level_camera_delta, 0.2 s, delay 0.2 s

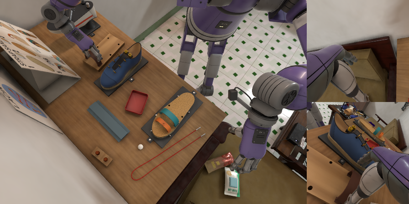R -269 725 551, 0 100 1, 84 0 -55, 96, tips 15 -9 124, 23 103 125, 7 102 125, -10 40 66. L 272 554 81, 0 100 0, 8 0 100, 96, tips 15 12 123, 21 -106 124, 4 -106 125, -13 -107 122. Base. Camera 814, 4 92 38, 100 -5 0

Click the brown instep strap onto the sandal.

R501543500t499500500i500500500m500500500r500500500 L500500500 B500500500
